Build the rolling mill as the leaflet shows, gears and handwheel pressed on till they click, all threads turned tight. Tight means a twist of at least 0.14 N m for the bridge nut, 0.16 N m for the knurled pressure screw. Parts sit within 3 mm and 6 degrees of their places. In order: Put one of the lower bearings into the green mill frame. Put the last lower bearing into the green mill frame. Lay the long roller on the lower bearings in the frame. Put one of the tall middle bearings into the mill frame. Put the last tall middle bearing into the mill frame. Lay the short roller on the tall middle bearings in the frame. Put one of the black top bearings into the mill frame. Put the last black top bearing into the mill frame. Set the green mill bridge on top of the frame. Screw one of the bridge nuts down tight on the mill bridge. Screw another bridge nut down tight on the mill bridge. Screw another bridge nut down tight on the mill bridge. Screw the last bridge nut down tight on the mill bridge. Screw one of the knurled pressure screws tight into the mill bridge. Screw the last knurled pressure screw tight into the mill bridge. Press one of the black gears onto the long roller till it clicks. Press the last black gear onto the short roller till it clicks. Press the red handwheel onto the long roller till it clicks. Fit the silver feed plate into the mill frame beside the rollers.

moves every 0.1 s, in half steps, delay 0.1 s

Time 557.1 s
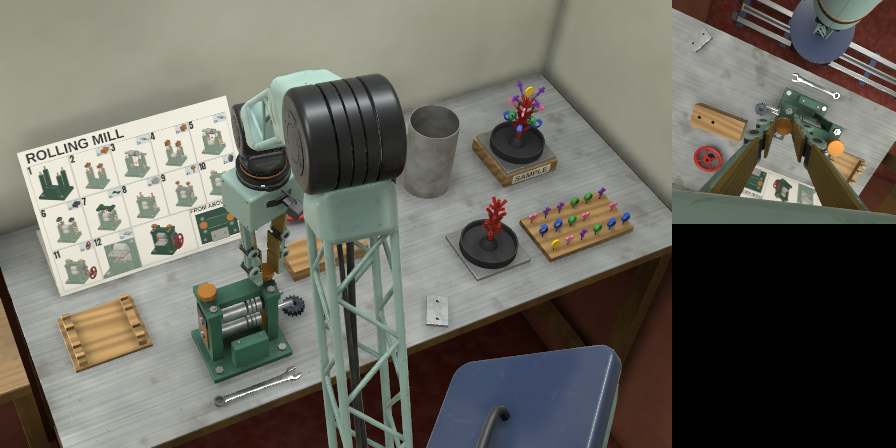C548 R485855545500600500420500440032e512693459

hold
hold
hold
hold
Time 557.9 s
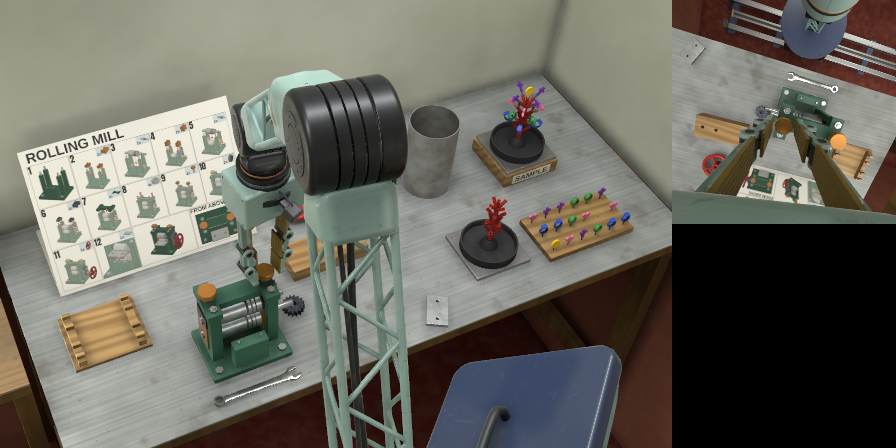C548 R485855545500600500420500440042e512693459

R500500500500424500500
R500500500500422500500
R500500500500422500500
R500500500500420500500
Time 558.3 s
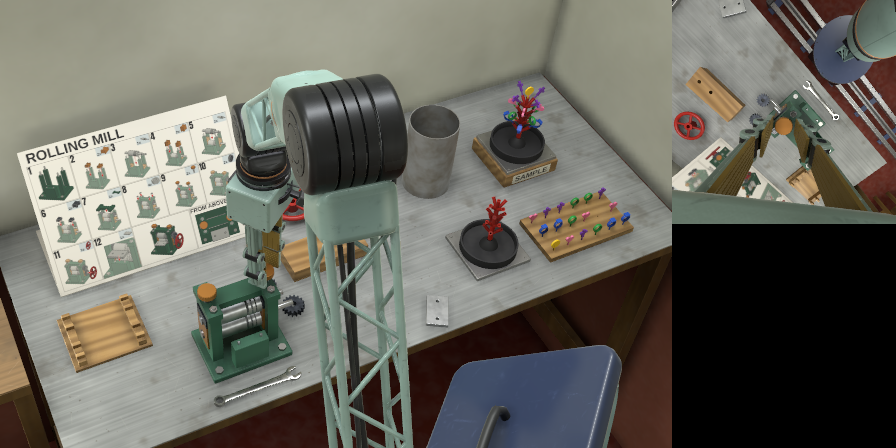C548 R485855545500600500465500406042e512693459

R500500500500422500500
R500500500500422500500
R500500500500422500500
R500500500500420500500
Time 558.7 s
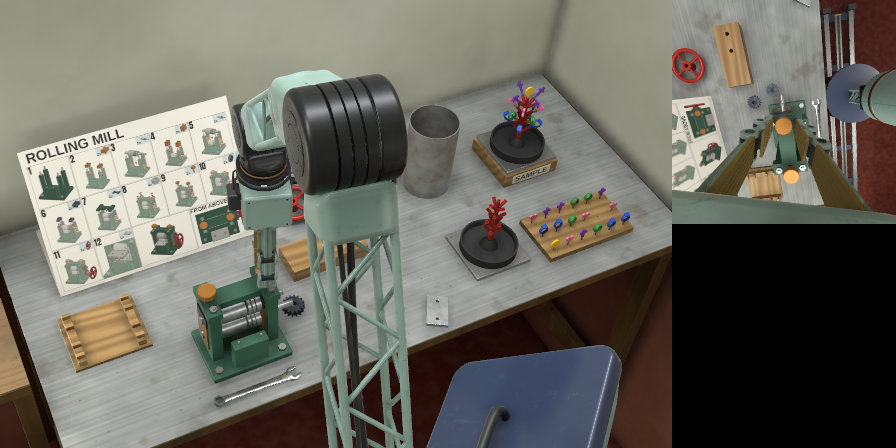C548 R485855545500600500525500403042e512693459

R500500500500422500500
R500500500500422500500
R500500500500422500500
R500500500500422500500
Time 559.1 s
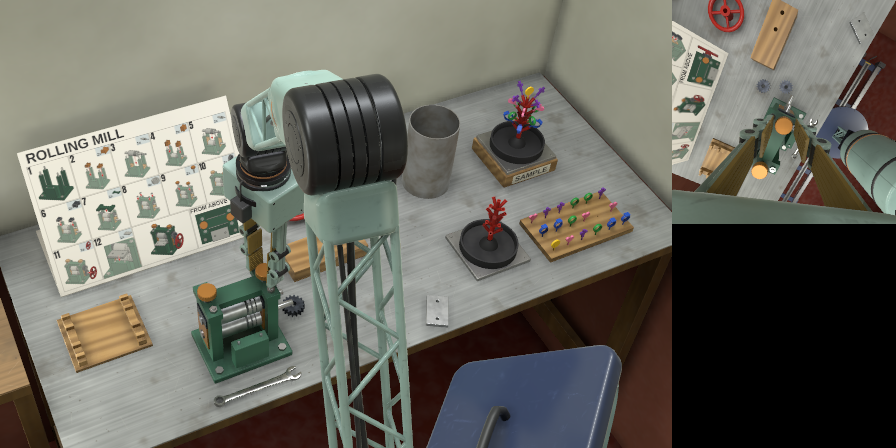C548 R485855545500600500575500434042e512693459

R500500500500422500500
R500500500500422500500
R500500500500422500500
R500500500500422500500
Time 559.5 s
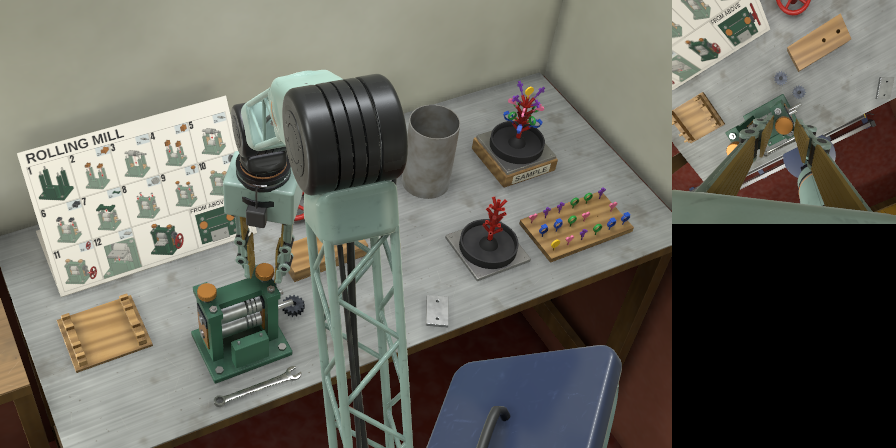C548 R485855544500600500599500489042e512693459

R500500500500422500500
R500500500500420500500
R500500500500420500500
R500500500500422500500
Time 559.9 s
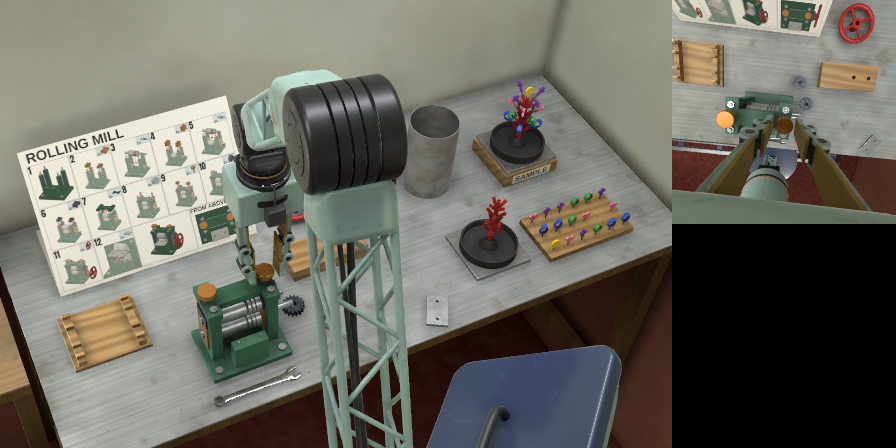C548 R485855544500600500588500548042e512693459

R500500500500422500500
R500500500500422500500
R500500500500422500500
R500500500500422500500
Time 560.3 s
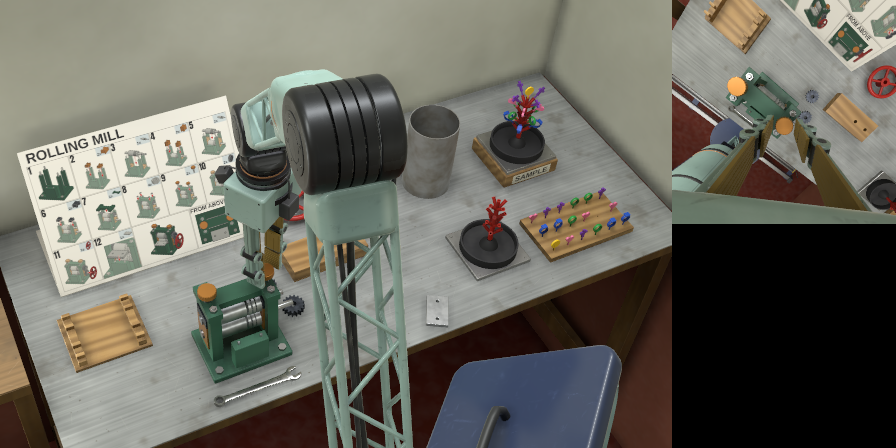C548 R485855545500600500546500589042e512693459

R500500500500422500500
R500500500500422500500
R500500500500420500500
R500500500501422502500
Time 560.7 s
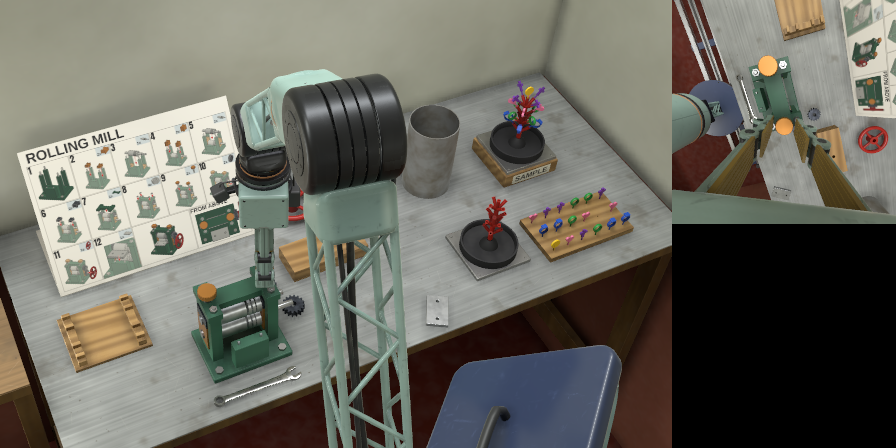C548 R485855545500600500487500599042e512694459

R500500500501422502500
R500500500500422500500
R500500500500422500500
R500500500500422500500
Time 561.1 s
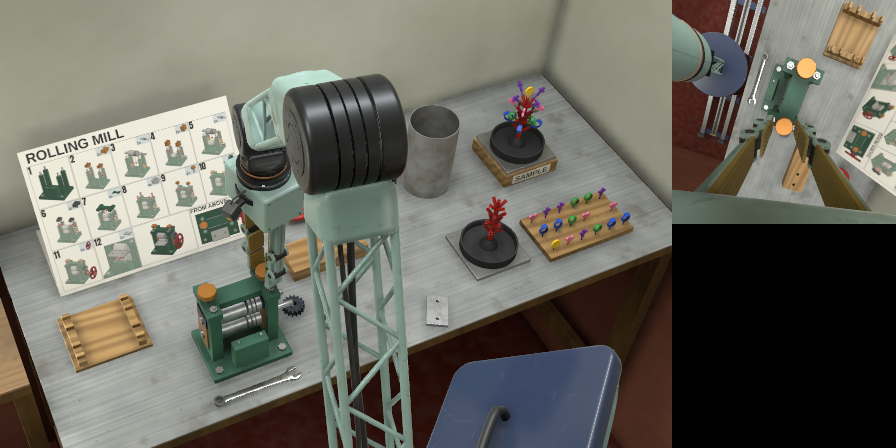C548 R485855545500600500433500574042e512693459

R500498500502420499500
R498500501502420499500
R500500500500422500500
R501500502500424500500
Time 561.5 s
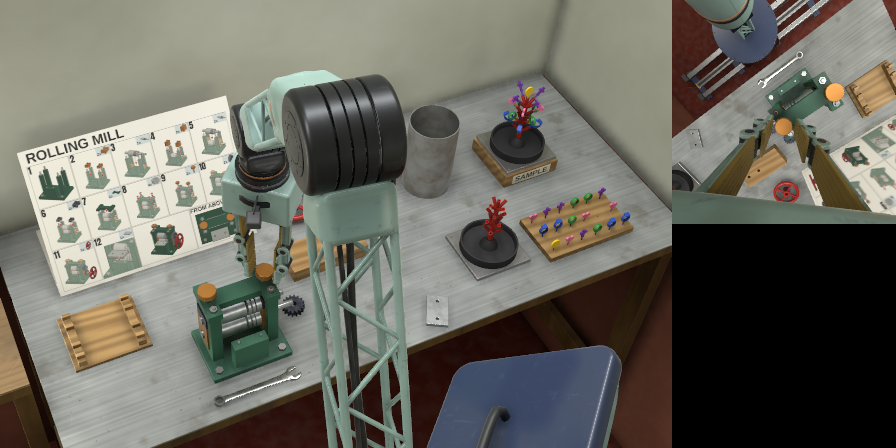C548 R485855544500600500402500522042e512693459

R500500500500446500500
R500500500500478500500
hold
R500500500500500500481
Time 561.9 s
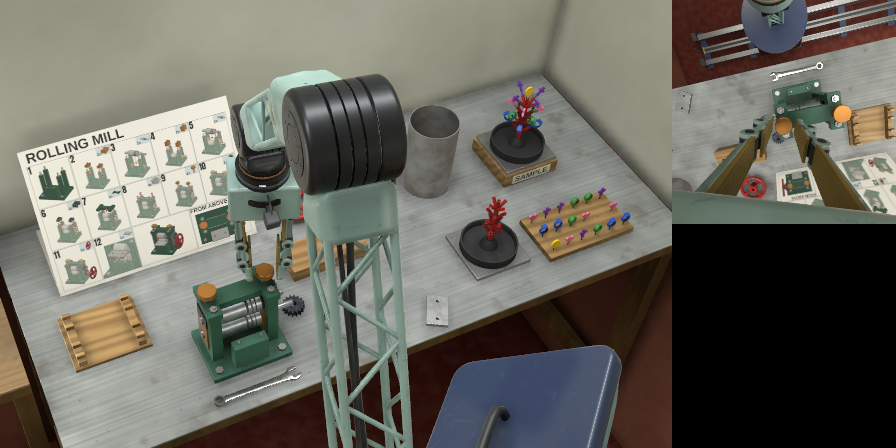C548 R485855545500600500400500490043e512693459

hold
hold
hold
hold
hold
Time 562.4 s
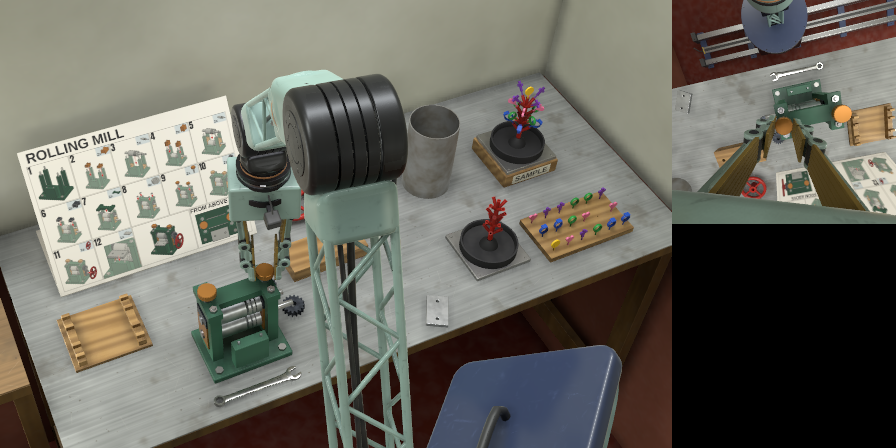C548 R485855545500600500400500490033e512693459

hold
hold
R500500500500536500500
R500500500500570500500
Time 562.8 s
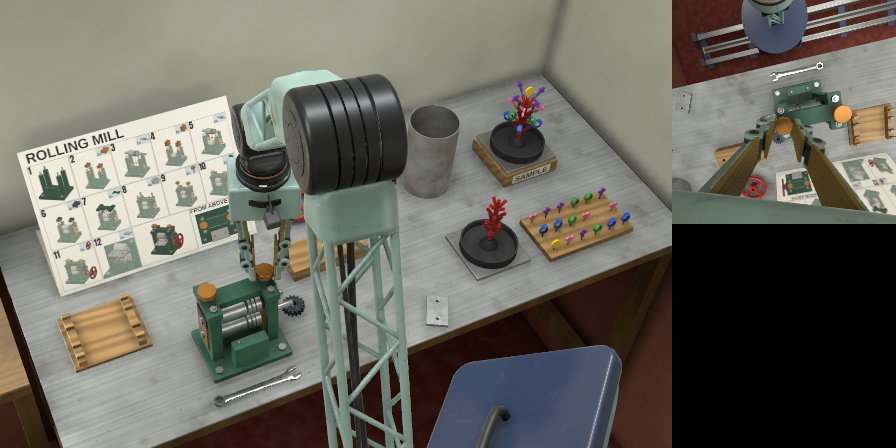C548 R485855545500600500400500493032e512693459

R500500500500582500500
R500500500500580500500
R500500500500580500500
R500500500500582500500
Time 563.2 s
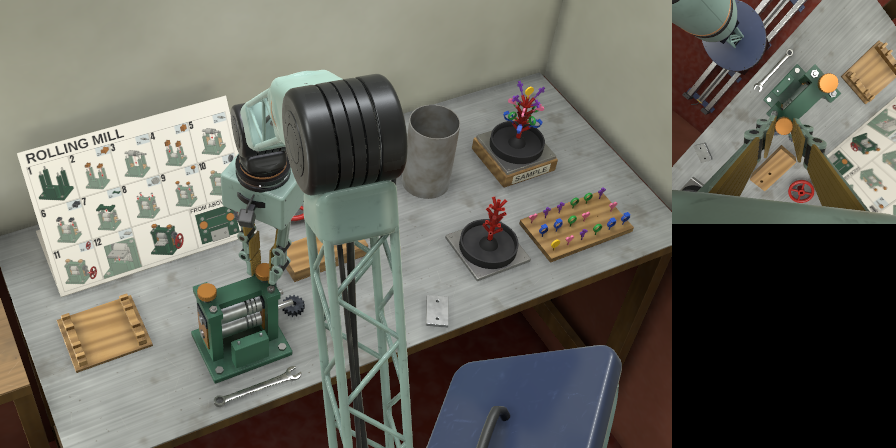C548 R485855545500600500415500552032e512693459

R500498500500582500500
R500498500500582500500
R500498500500582500500
R500498500500580500500
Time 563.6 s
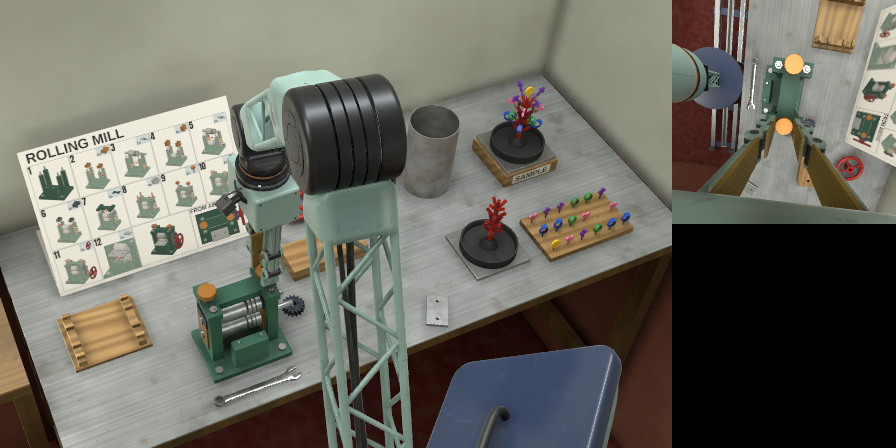C548 R485855545500600500462500593032e512693459

R500498500500580500500
R500498500500582500500
R500498500500582500500
R500498500500580500500
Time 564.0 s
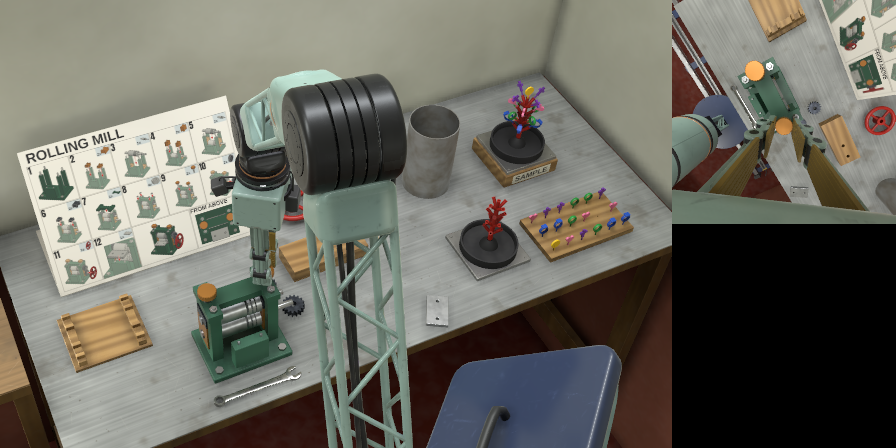C548 R485855545500600500523500597032e512694459

R500498500500582500500
R500498500500582500500
R500498500500582500500
R500498500501582502500
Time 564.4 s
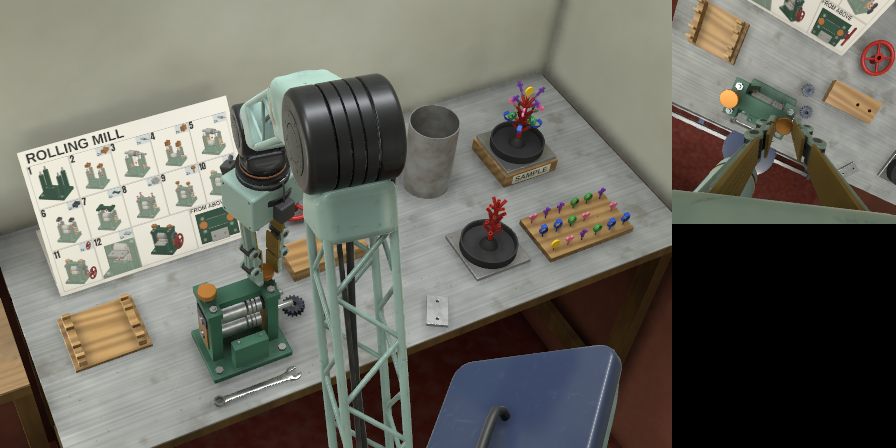C548 R485855545500600500576500565032e512694459

R500498500501582502500
R500498500500580500500
R500498500500580500500
R500498500500582500500
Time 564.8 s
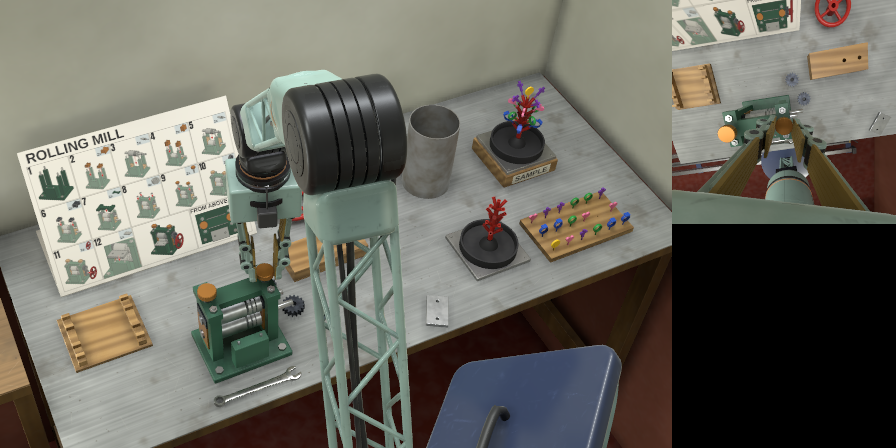C548 R485855545500600500600500509032e512693459

R500498500500582500500
R500498500500580500500
R500498500500580500500
R500498500500582500500
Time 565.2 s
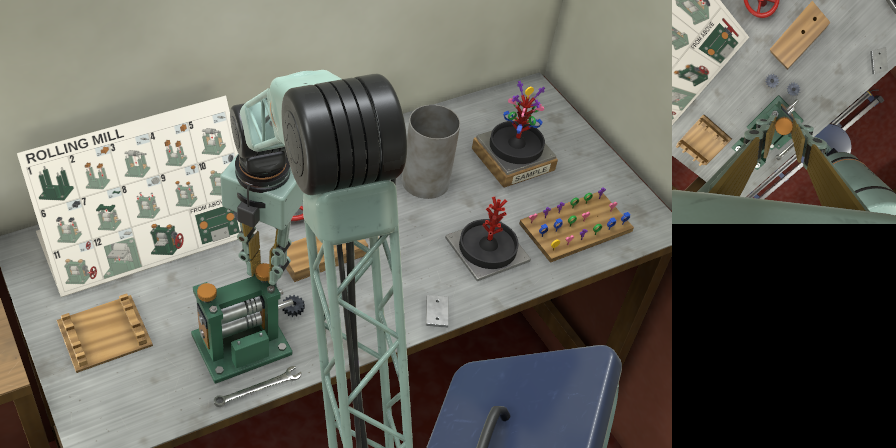C548 R485855545500600500586500449032e512694459

R500498500500582500500
R500498500500580500500
R500498500500582500500
R500498500501582502500
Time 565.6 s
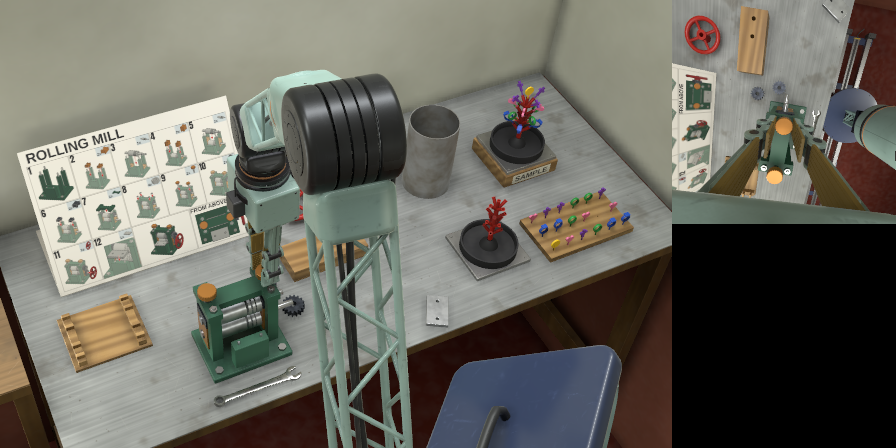C548 R485855545500600500540500408032e512694459

R500498500501580502500
R500498500500580500500
R500498500500582500500
R500496500501582502500
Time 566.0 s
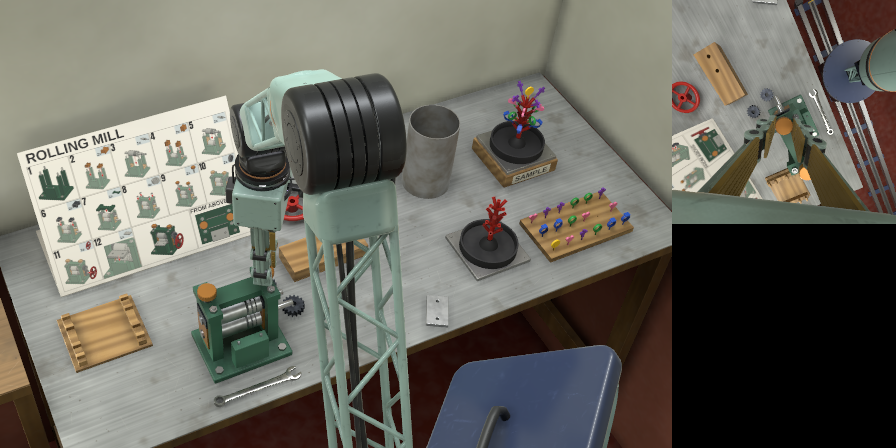C548 R485855545500600500479500402032e512694459

R500496500501580502500
R500496500500582500500
R500496500500582500500
R500496500500562500510
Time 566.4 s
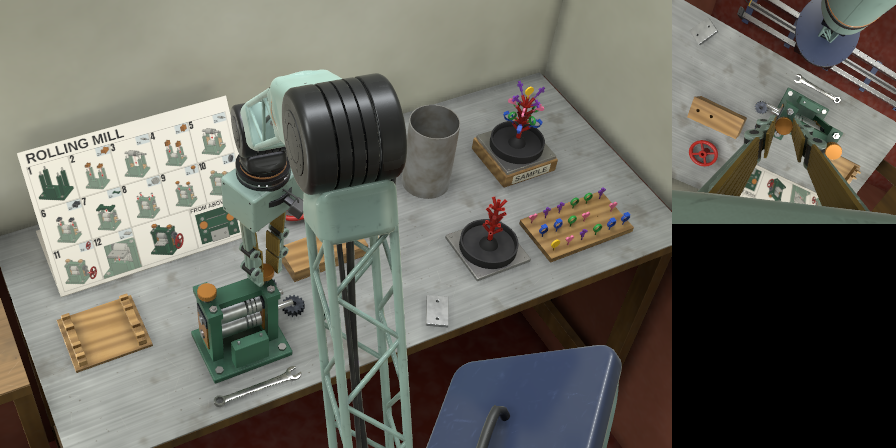C548 R485855545500600500425500434032e512694459

R500496500500530500500
hold
hold
hold
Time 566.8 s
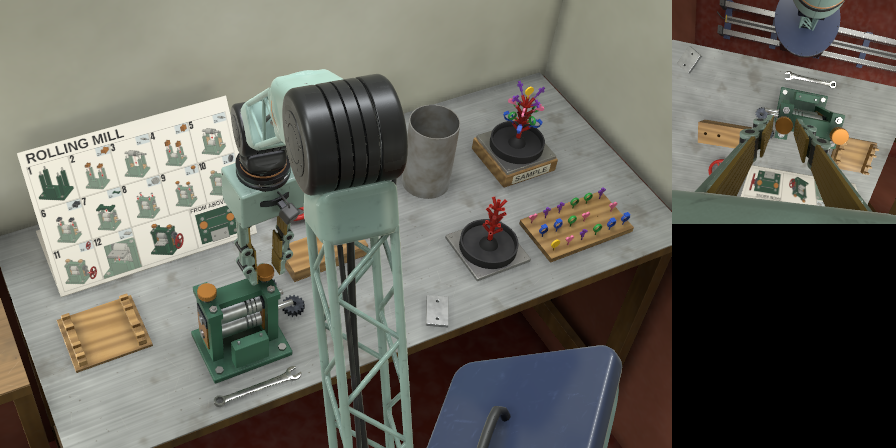C548 R485854545500600500413500451042e512693459

hold
R499502498500490500500
R500504500500476500500
R500502500500456500500
R500500500500436500500
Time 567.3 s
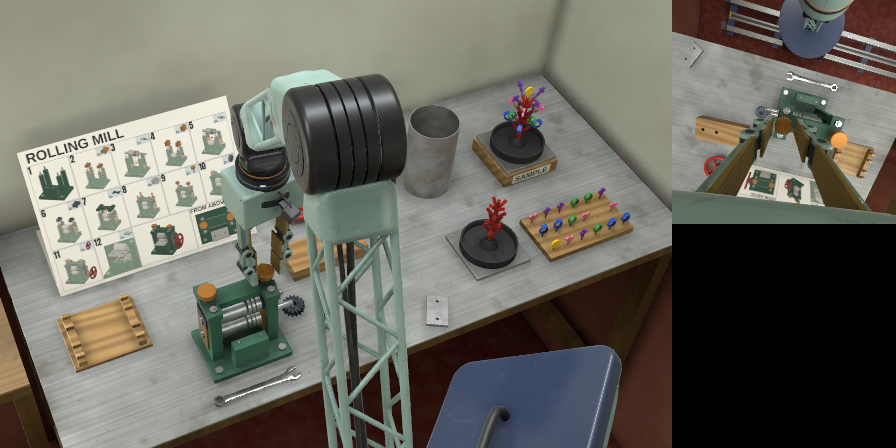C548 R485855545500600500418500443042e512694459

R500500500500424500500
R500500500500420500500
R500500500500418500500
R500500500500418500500
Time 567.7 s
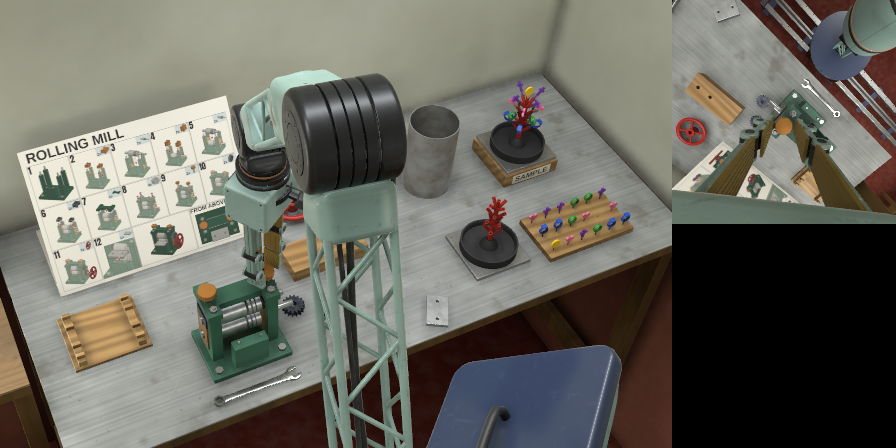C548 R485855545500600500459500409042e512694459

R500500500500418500500
R500500500500420500500
R500500500500420500500
R500500500500420500500
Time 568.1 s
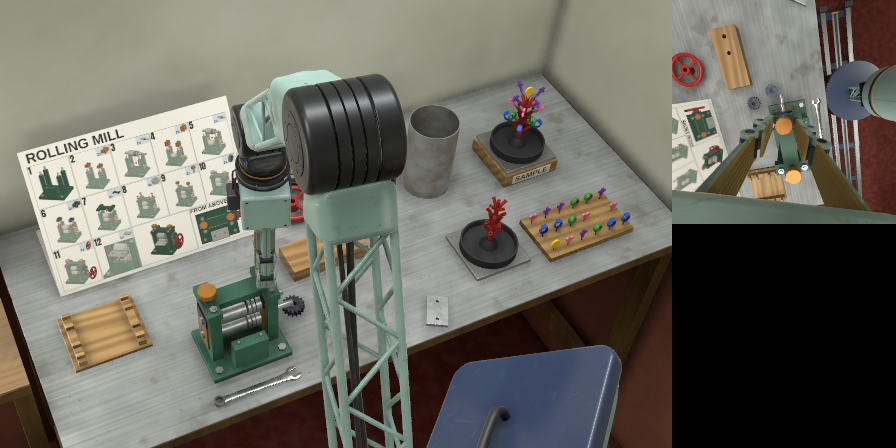C548 R485855545500600500521500402042e512694459

R500500500500418500500
R500500500500418500500
R500500500500420500500
R500500500500420500500
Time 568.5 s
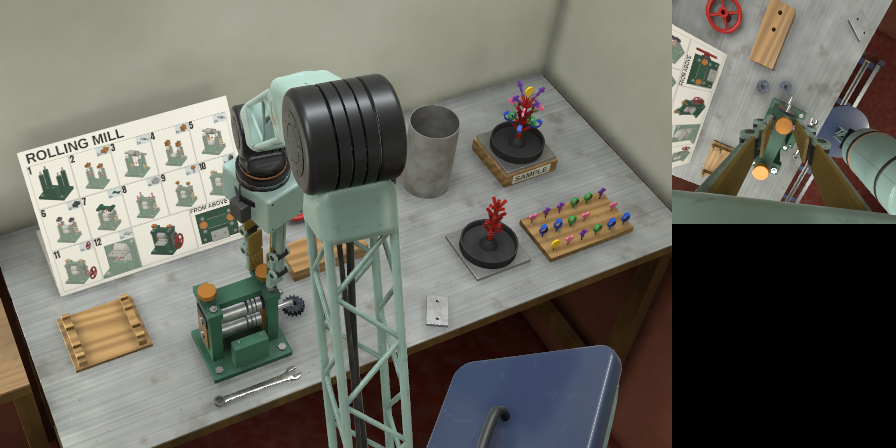C548 R485855545500600500574500433042e512694459

R500500500500420500500
R500500500500418500500
R500500500500418500500
R500500500500420500500
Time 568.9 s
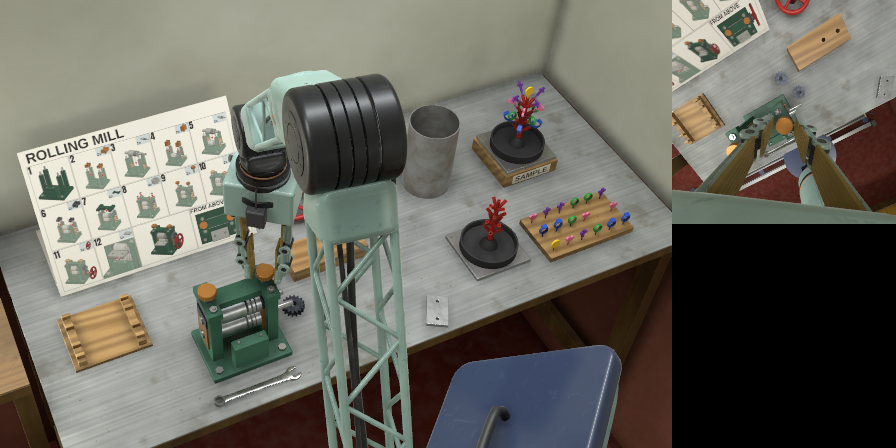C548 R485855544500600500599500488042e512693459

R500500500500420500500
R500500500500420500500
R500500500500420500500
R500500500500418500500
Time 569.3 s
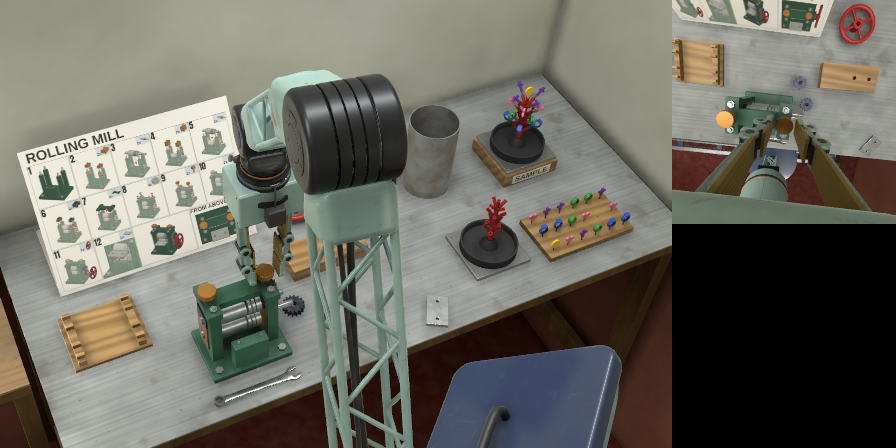C548 R485855545500600500588500548042e512694459

R500500500500418500500
R500500500500420500500
R500500500500420500500
R500500500502418499500
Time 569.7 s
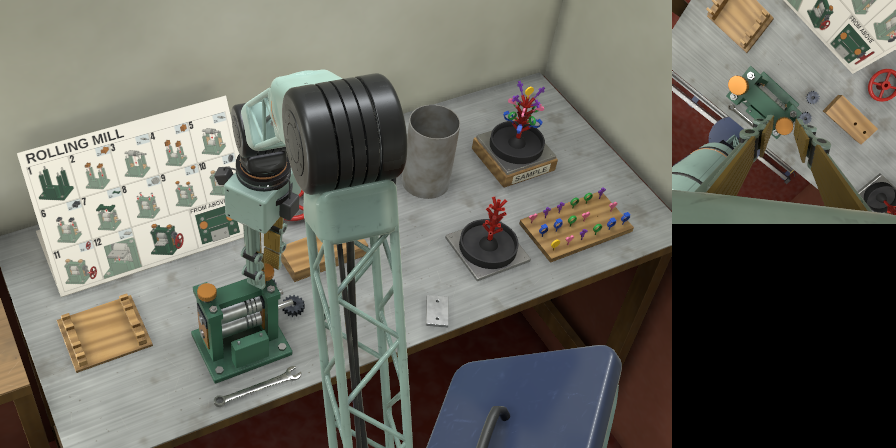C548 R485855545500600500543500590042e512694459

R500500500502418499500
R500500500500420500500
R501500502500420500500
R500500500500420500500
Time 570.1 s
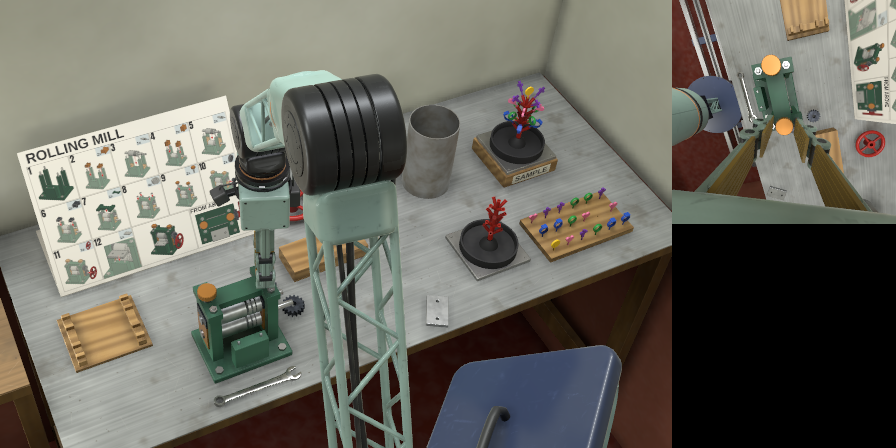C548 R485855544500600500482500598042e512694459

R500498500500418500500
R500500500500418500500
R500500500500420500500
R500500500500420500500
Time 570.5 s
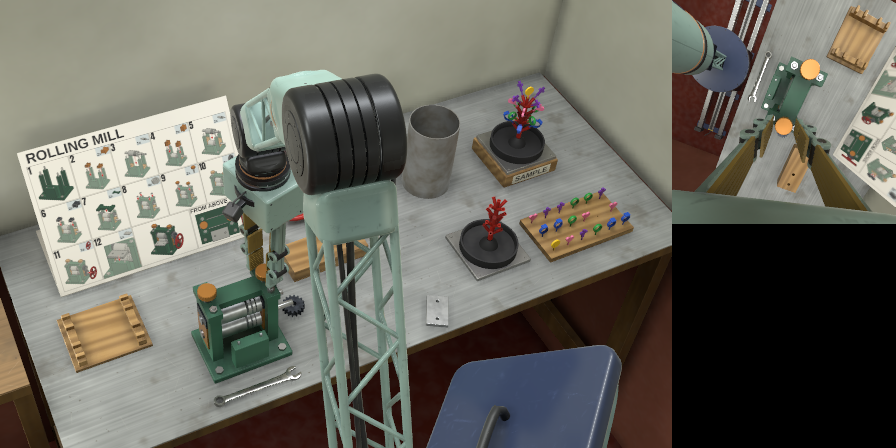C548 R485855545500600500428500569042e512693459

R500500500500420500500
R500500500500438500500
R500500500500470500500
hold
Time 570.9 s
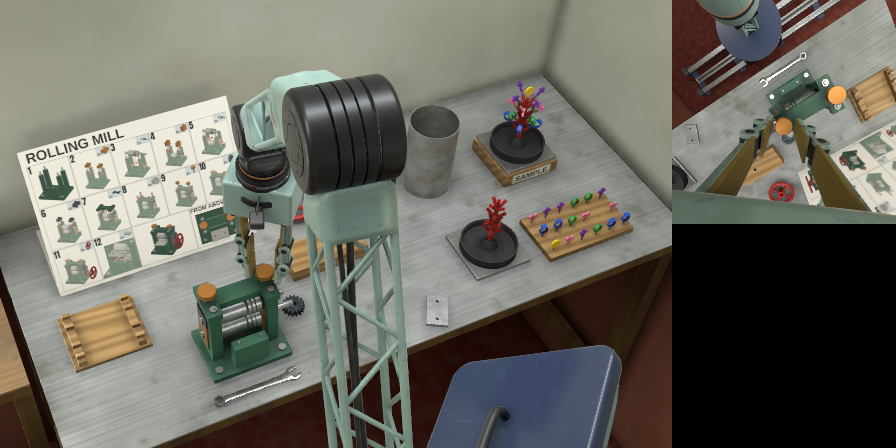C548 R485855545500600500402500520042e512694459

hold
R500500500500502500482
hold
hold
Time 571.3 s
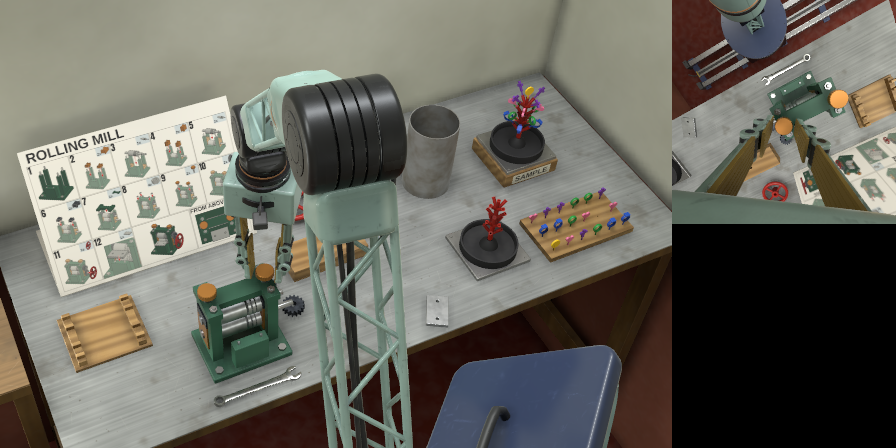C548 R485855545500600500401500517042e512694459

hold
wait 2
R500500500500500500490
hold
hold
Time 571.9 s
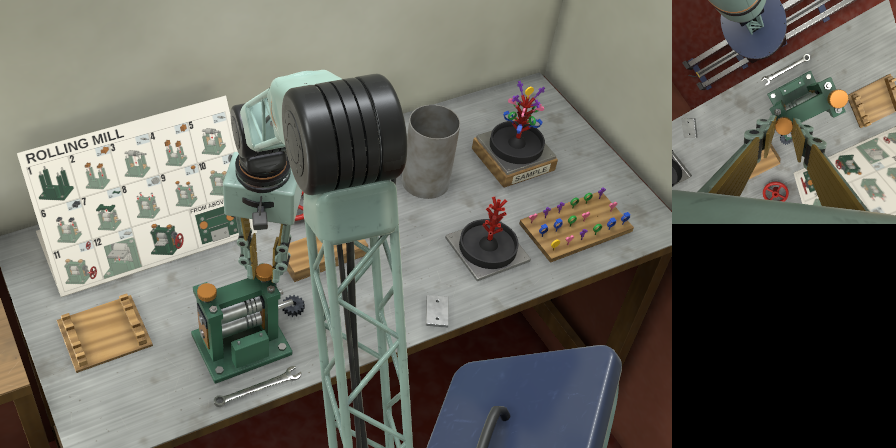C548 R485855545500600500401500517032e512694459

hold
hold
hold
R500500500500534500500
R500500500500570500500
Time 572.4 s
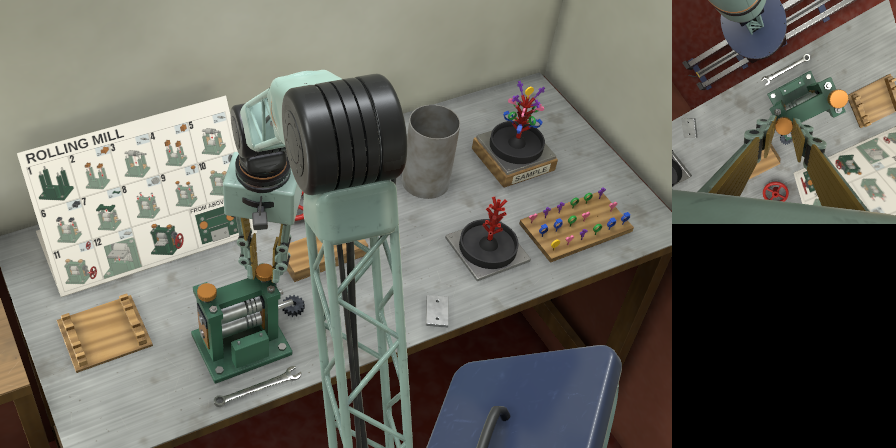C548 R485855545500600500402500520032e512694459

R500500500500582500500
R500500500500580500500
R500500500500580500500
R500500500500580500500
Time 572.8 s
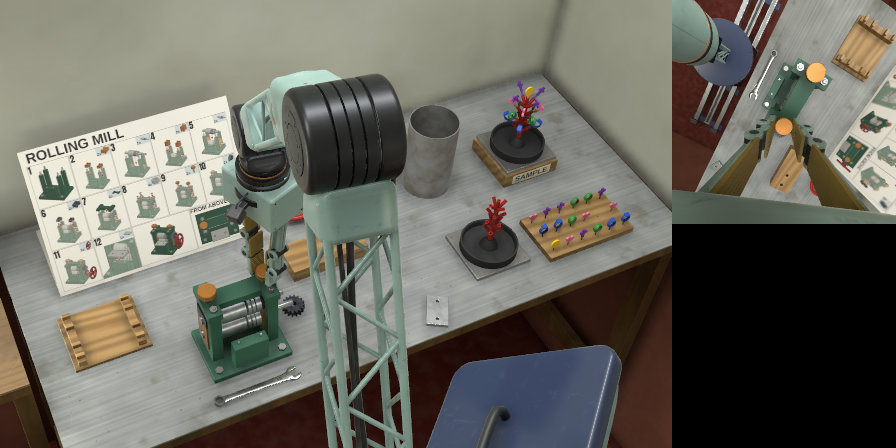C548 R485855545500600500432500573032e512694459

R500500500500582500500
R500500500500582500500
R500500500500580500500
R500500500500580500500
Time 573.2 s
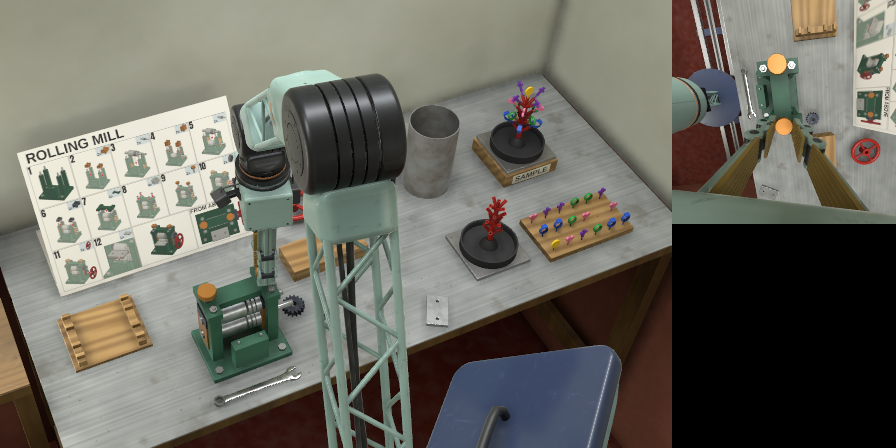C548 R485855545500600500487500599032e512694459

R502500499500582500500
R502500499500582500500
R502500499500582500500
R502500499500582500500
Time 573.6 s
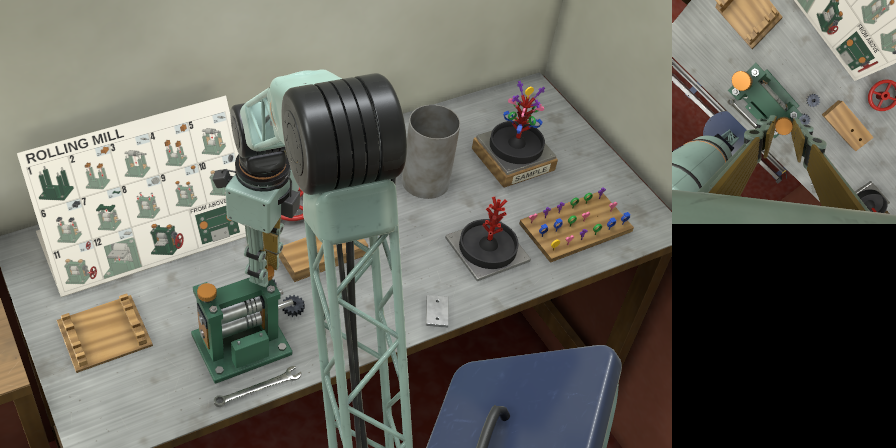C548 R485855545500600500548500588032e512694459

R502500499500582500500
R500500497500580500500
R500500497500580500500
R500500497500580500500
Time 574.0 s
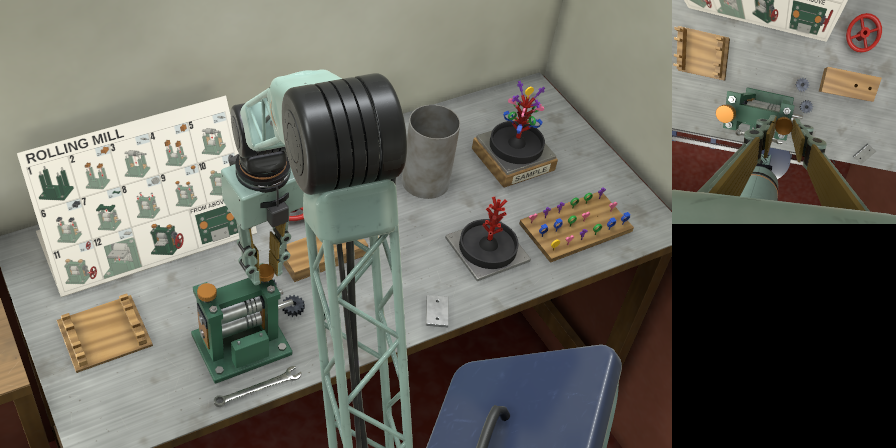C548 R485855545500600500590500544032e512694459

R500498497500582500500
R500498497500582500500
R499498498500582500500
R499498498500582500500
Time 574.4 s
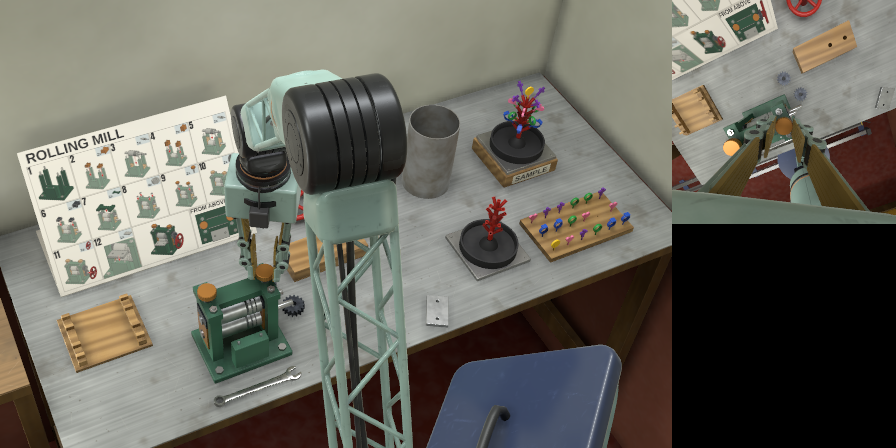C548 R485855545500600500598500482032e512694459

R499498498500580500500
R499498498500580500500
R499498498500582500500
R499498498500580500500
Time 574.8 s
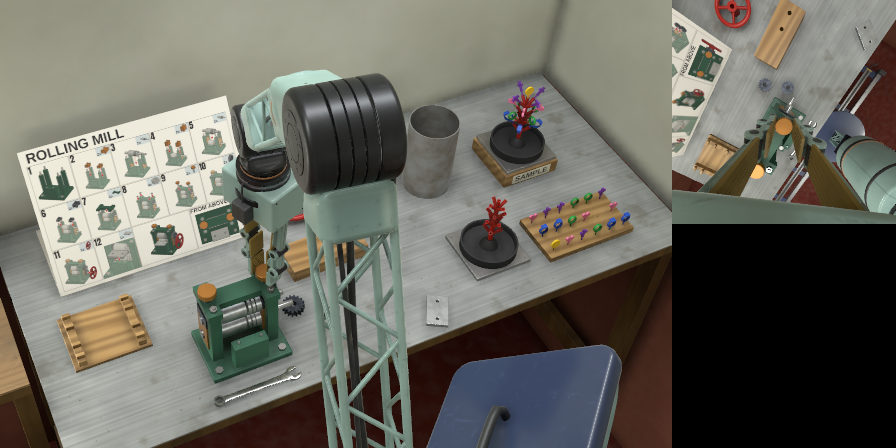C548 R485855545500600500570500428032e512694459

R499498498500580500500
R499498498500582500500
R499498498500582500500
R499498498500582500500
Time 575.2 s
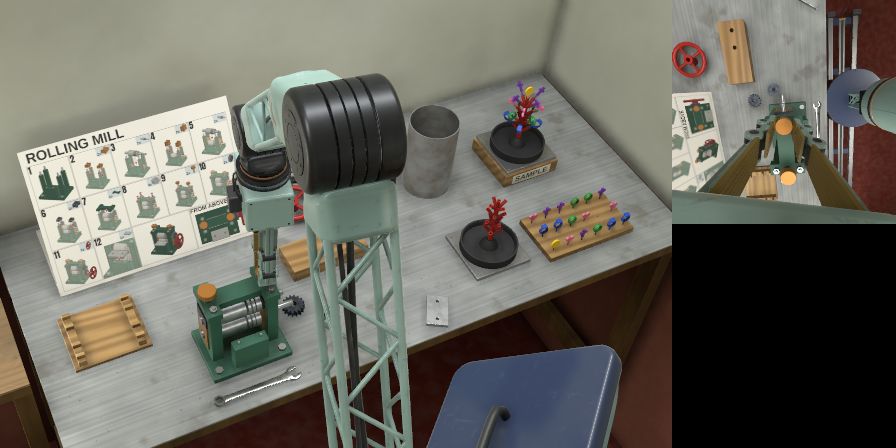C548 R485855545500600500515500401032e512694459

R500498500500586500500
R500500500501586502500
R502500499500568500500
R502502499500534500500
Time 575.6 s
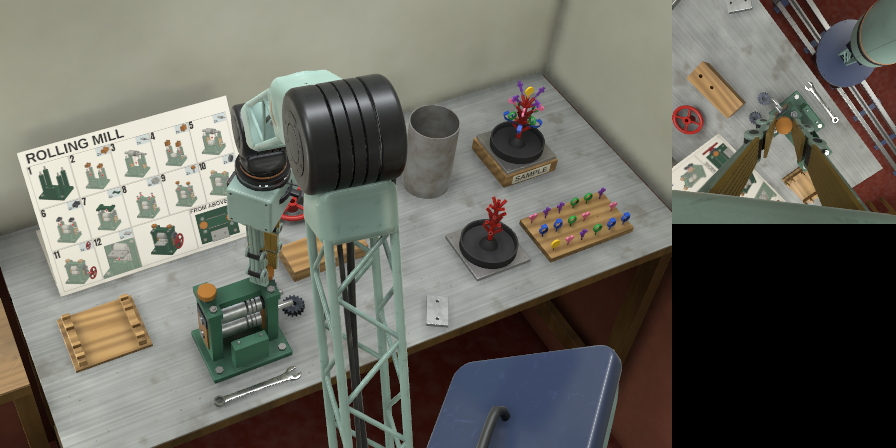C548 R485855545500600500457500410032e512693459

hold
hold
R498502501498506501512
hold
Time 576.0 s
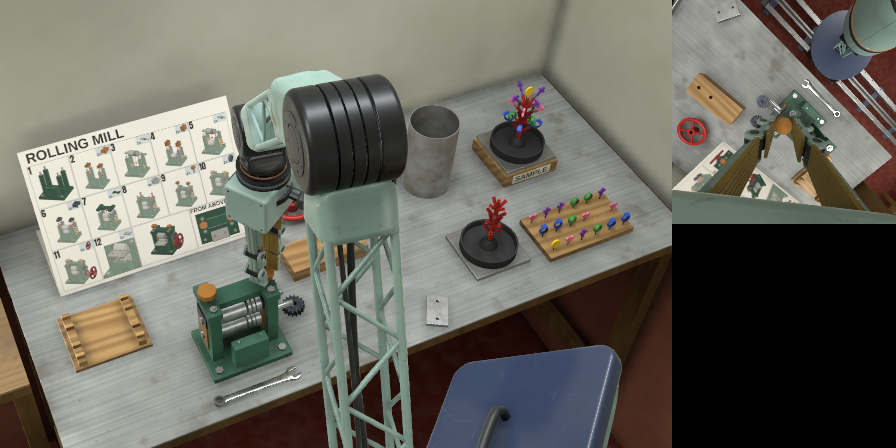C548 R485855545500600500452500412032e512693459

hold
hold
R500496500
R498476497500498500500
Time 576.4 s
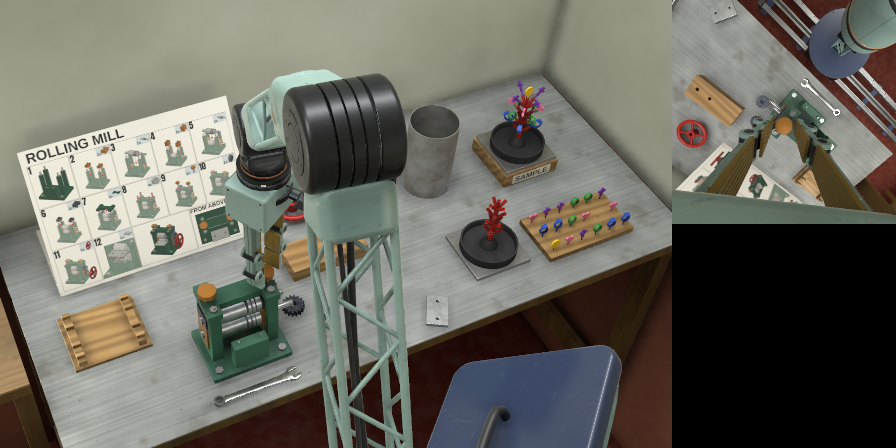C548 R485855545500600500450500413044e512694459

R492458496500492500500
R475466486500474500500
R452488477500454500500
R434500468500436500500
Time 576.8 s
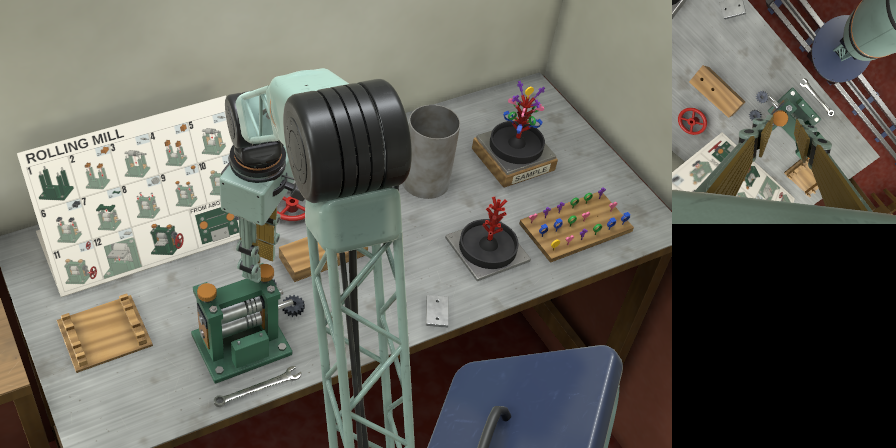C548 R481849543499600500462500407044e512692455

R428500463500428500500
R429502465500430500500
R435502467498434501500
R453512475498450501500
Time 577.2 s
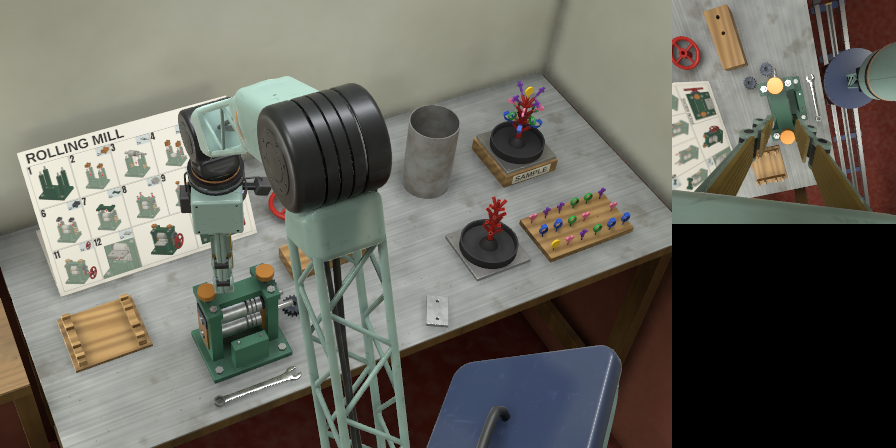C548 R465849535501600501514501401044e506691451

R470522485498470504500
R484530492498486504500
R496530498500496503480
R500520500
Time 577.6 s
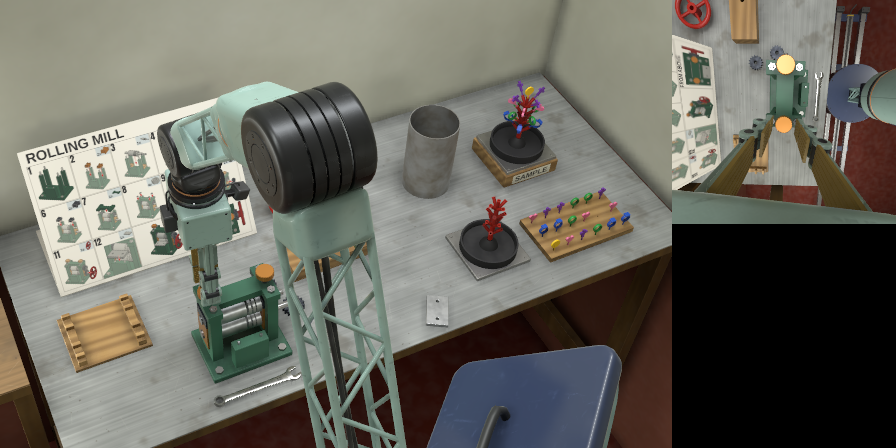C548 R459854532501600500534500406044e502692452

hold
hold
hold
hold
